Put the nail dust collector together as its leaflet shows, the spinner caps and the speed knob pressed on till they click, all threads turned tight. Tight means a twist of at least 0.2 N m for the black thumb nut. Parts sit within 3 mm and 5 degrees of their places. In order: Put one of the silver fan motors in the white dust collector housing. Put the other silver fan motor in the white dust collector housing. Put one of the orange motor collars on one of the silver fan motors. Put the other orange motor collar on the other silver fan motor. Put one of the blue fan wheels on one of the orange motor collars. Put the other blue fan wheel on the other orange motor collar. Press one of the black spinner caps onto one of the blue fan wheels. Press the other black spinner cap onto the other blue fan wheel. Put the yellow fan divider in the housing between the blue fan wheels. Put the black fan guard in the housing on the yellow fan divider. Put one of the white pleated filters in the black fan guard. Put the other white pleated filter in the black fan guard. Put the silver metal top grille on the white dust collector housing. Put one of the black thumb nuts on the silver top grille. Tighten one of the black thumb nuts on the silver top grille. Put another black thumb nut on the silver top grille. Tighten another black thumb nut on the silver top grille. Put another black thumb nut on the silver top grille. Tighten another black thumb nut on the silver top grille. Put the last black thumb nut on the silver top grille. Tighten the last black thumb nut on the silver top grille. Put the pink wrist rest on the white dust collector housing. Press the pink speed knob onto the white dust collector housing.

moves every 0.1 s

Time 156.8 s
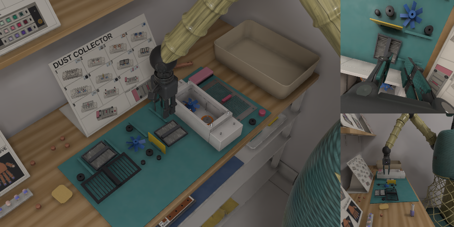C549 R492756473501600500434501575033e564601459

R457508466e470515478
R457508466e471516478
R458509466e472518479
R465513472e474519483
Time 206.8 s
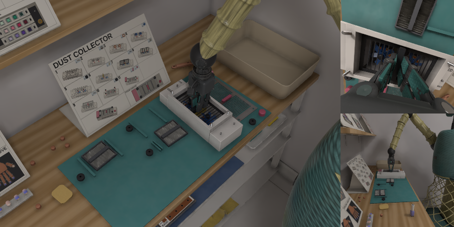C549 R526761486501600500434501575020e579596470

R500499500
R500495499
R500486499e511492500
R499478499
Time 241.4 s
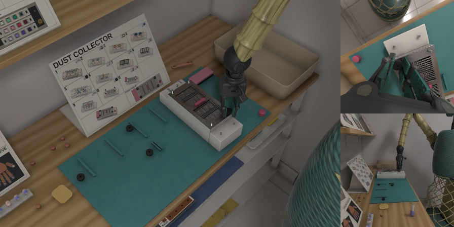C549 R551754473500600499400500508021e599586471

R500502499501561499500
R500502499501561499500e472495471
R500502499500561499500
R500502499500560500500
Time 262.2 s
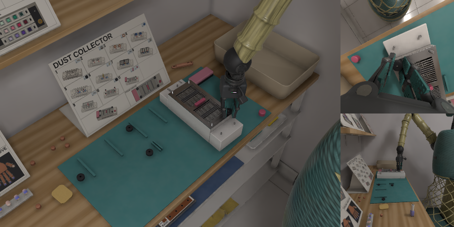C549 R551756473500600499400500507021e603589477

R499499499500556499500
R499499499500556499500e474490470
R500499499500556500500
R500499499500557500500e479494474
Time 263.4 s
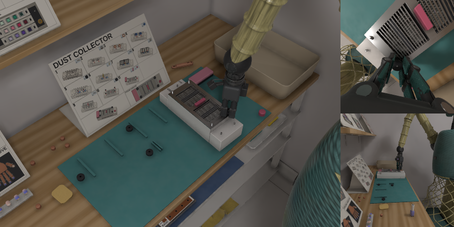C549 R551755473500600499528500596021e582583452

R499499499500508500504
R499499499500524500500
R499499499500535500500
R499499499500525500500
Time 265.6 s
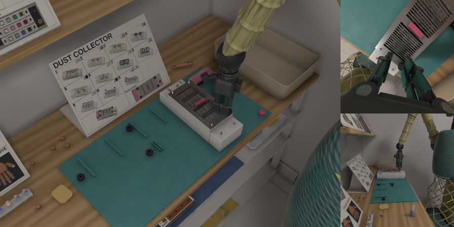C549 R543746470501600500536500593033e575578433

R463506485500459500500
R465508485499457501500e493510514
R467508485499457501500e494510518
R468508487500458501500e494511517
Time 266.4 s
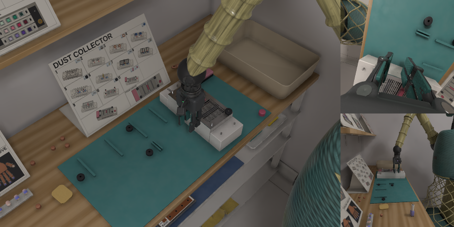C549 R514753457501600500421501561033e568588444

R470508487500458500500
R469508486499458500500
R467508486499458501500e492520524
R467508486500458501500e491523523
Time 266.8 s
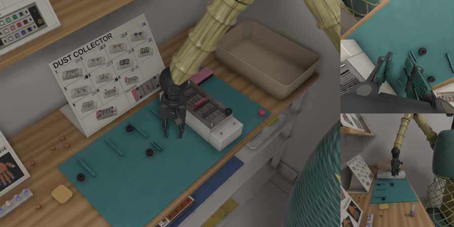C549 R500757451501600499400501501033e563596452

R465509485500457501500
R464512484500459500500
R466516485500463500500
R473519488500470501500e484530514
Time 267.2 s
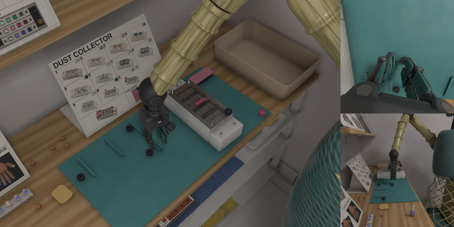C549 R485762445501600500418501443033e557608459

R484519493500480501500
R494515497500490501500
R498508498500496501500
hold
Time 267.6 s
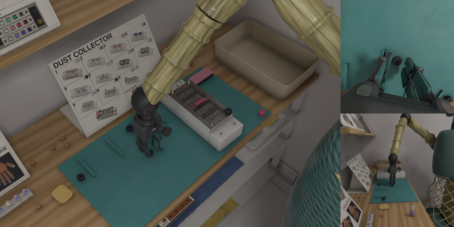C549 R481768443501600500431500428033e553616462

hold
hold
R501507501
R501513501
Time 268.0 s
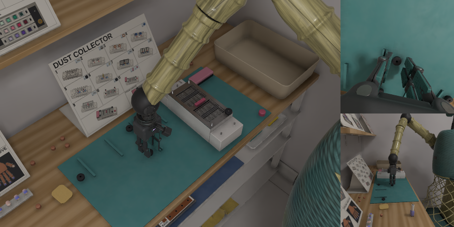C549 R481769443500600500431500428033e552616462

R500514501
R500510501
hold
hold
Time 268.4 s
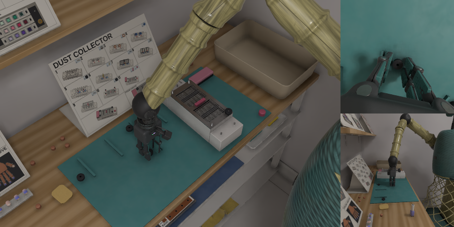C549 R481774443500600500431500428033e550619462

R500500500
hold
hold
hold
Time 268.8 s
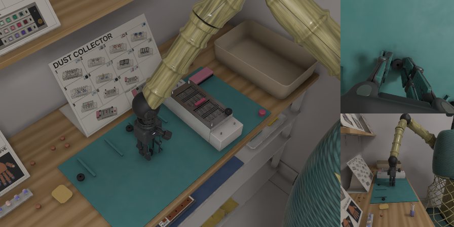C549 R481774443500600500430500428033e550619462

R500499499500500500467
hold
R500500500
hold
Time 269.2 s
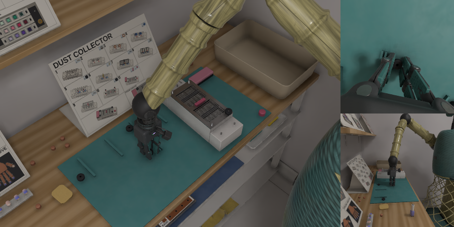C549 R481774443500600500430500428022e550619461

hold
hold
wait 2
R501489501500496500500
R502479503500490500500
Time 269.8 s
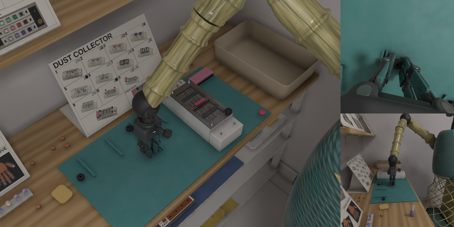C549 R481771444500600500434500425022e551618462

R504474510500478500500e524494526
R507476518500466499500
R509481525499459499500
R510485526499456500500
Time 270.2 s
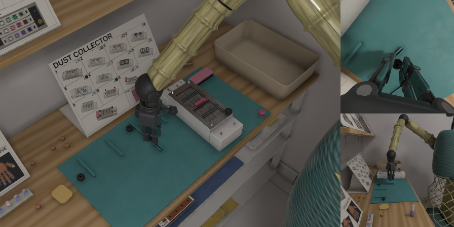C549 R484761452501600499480499402022e563617475

R509488524500455500500e531513539
R509489524501456500500e529515535
R509491524500456500500e527515531
R509491523500456500500e526515528
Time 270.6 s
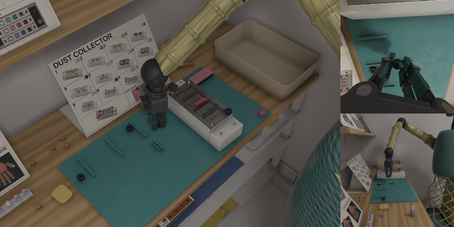C549 R488756462500600499545499411022e576623491

R508491522500455500500e525515526
R508492522500455500500e524515524
R508491522501456500500e524514522
R508491521501456500500e524514520
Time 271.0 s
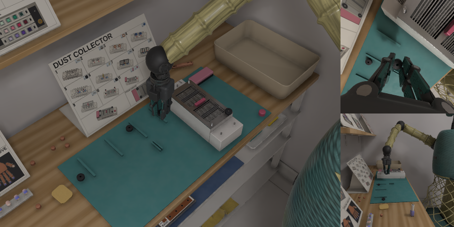C549 R492753472500600500591500458022e587629502

R509491522500456500500e523514518
R508491523500456500500e523513517
R508491523500455500500e522513515
R509491523500455499500e522513514
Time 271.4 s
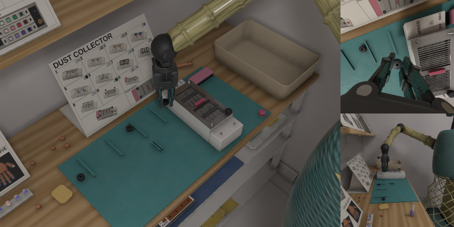C549 R495749481500600499599500515022e597635509

R509490524500456500500e523513514
R510490526500456500500e523511513
R511493528500458500500e522512512
R510497528501461500500e520511510
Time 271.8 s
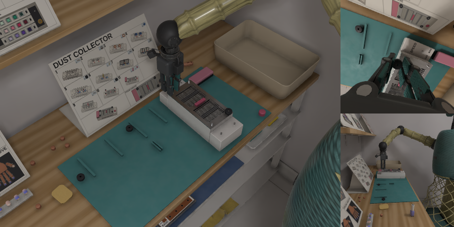C549 R500745494500600499564500577022e607640515

R507505521501470500500e512513508
R504512512500480500500
R502511505500490500500
R500504501
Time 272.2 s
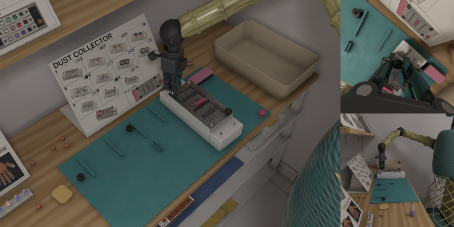C549 R501749499500600499542500591022e611645518

R500500499
R500500499
hold
hold
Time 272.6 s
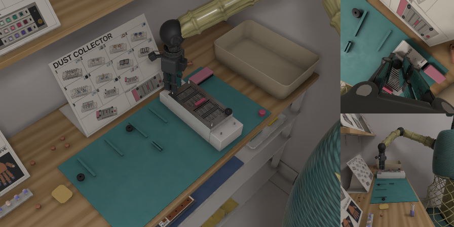C549 R501749499500600500543500590022e611645518

R500500498
R500501497
R499502498
R499503499
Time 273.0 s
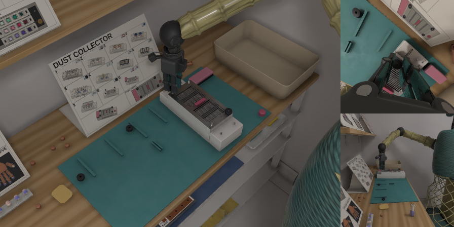C549 R501750498500600500543500590022e610645518

R500504499
R500505499
R500505500
R500506500
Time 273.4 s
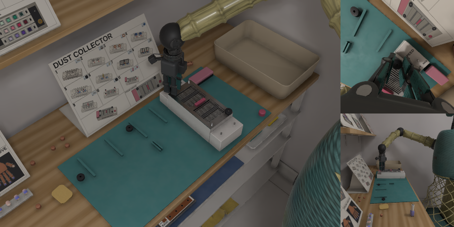C549 R501752498500600499543500590022e610646518

R500506500
R500505499
hold
hold
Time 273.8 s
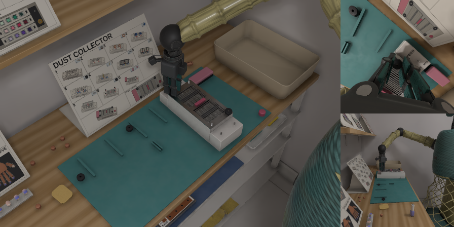C549 R501753498500600500543500590022e609646518

R500502499500521500500e499498499
R500503499500543500500
R500502499500551500500e494490495
R500502499500552499500
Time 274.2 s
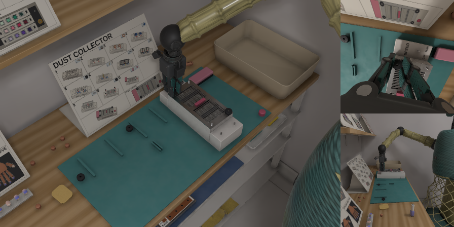C549 R501753498500600500581500559022e608643517

R500502499500553500500e493489494
R499502499500553500504
R499502499500553500500e492486492
R499502499500554500500
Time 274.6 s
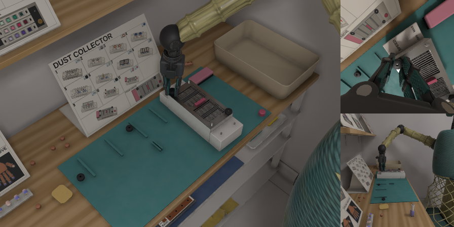C549 R501753498500600500597500475022e605638514

R499502499500554500500e492485491
R499502499500554500500e486478485
R499502499500555500500e481469478
R499502499500556500500
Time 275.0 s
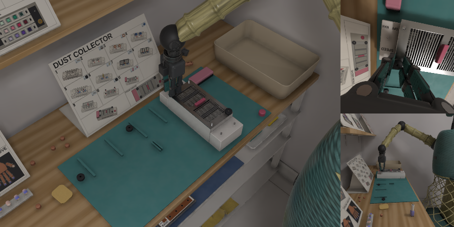C549 R501753498500600499557499418022e600628507

R499502499500557500500
R499502500500557500500e482479480
R499502500500557499500
R499502500500558499500e480480477
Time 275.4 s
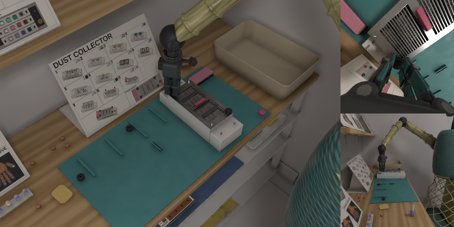C549 R501754498501600499466499406022e593618498

R499502499500560500500
R499501499501560500500e477479471
R499501499501560500500
R499501499500560500500
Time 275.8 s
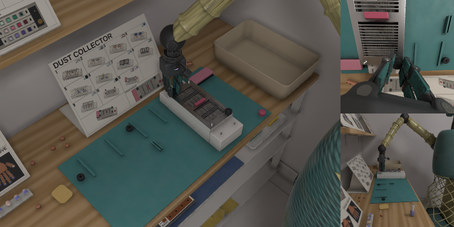C549 R501754498500600499405500468022e584609487

R499501499500560500500e474484466
R499501499500560499500
R500501499500560499500e473489464
R500501499501560499500
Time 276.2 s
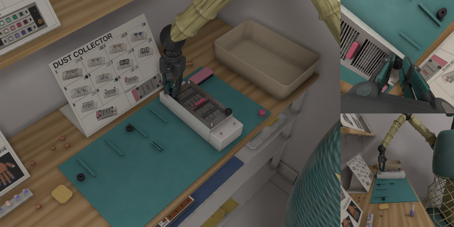C549 R501754498500600499416501554021e574603473

R500501499501560499500e472493464
R499501499500560499500
R500501499500560500500
R500501499501560500500e473500462
